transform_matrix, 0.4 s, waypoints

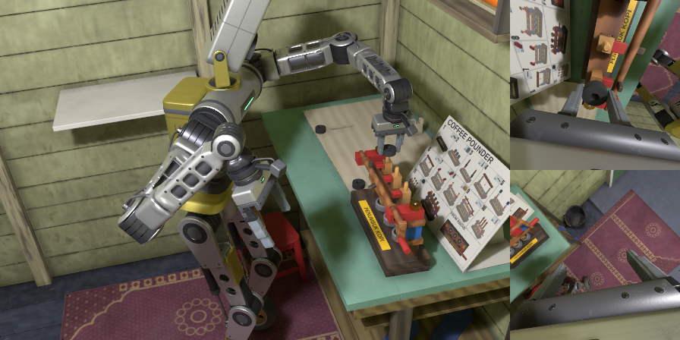R 335 -471 422, 42 0 -91, 0 -100 0, 110. L 504 107 268, -7 15 -99, -90 -44 0, 42. Base. Camera 623 -1301 1162, -30 77 -57, 95 32 -7
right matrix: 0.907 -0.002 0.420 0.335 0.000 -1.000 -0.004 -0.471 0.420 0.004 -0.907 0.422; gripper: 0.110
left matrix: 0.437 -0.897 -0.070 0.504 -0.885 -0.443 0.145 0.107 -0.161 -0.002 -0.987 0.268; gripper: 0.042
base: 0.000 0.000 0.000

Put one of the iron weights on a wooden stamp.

right matrix: 0.913 -0.004 0.408 0.336 -0.001 -1.000 -0.006 -0.470 0.408 0.005 -0.913 0.421
left matrix: 0.444 -0.893 -0.076 0.503 -0.879 -0.451 0.156 0.107 -0.174 -0.003 -0.985 0.251; gripper: 0.032
